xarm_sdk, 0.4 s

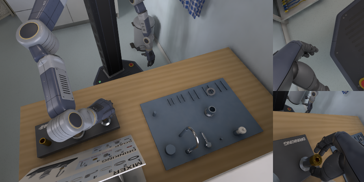R 544 -344 909, 0 0 -100, -43 90 0, 32, tips 15 23 125, 24 71 125, 6 71 125, -10 40 66, -21 39 59. L 82 239 436, -49 0 -87, -87 0 49, 96, tips 15 12 123, 21 -106 124, 4 -106 125, -13 -107 122, -28 -104 102. Base. Camera 812 -362 1505, -41 28 -86, 57 82 0
right.set_servo_cartesian([543.8, -344.1, 909.2, 180.0, 0.2, -154.5])
right.set_gripper_position(287)
right.move_thumb(15.1, 23.4, 124.6)
right.move_index(23.7, 70.7, 125.2)
right.move_middle(6.3, 70.7, 125.4)
right.move_ring(-9.9, 40.4, 66.1)
right.move_little(-21.2, 39.2, 59.3)
left.set_servo_cartesian([81.9, 239.2, 435.7, 150.9, 0.1, -90.0])
left.set_gripper_position(850)
left.move_thumb(15.0, 12.0, 123.1)
left.move_index(21.1, -105.7, 124.2)
left.move_middle(4.0, -106.2, 125.3)
left.move_ring(-12.6, -106.9, 121.5)
left.move_little(-28.2, -104.4, 102.2)
base.move(0.0, 0.0, 0.0)

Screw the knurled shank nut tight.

right.set_servo_cartesian([545.0, -343.5, 909.0, 180.0, 0.0, -156.5])
right.set_gripper_position(205)
right.move_thumb(15.1, 28.3, 124.5)
right.move_index(23.7, 66.5, 125.2)
right.move_middle(6.3, 65.7, 125.4)
right.move_ring(-9.9, 40.6, 66.1)
right.move_little(-21.0, 39.1, 59.2)
left.set_servo_cartesian([82.0, 239.4, 435.5, 150.8, 0.0, -90.0])
base.move(0.0, 0.1, 0.0)
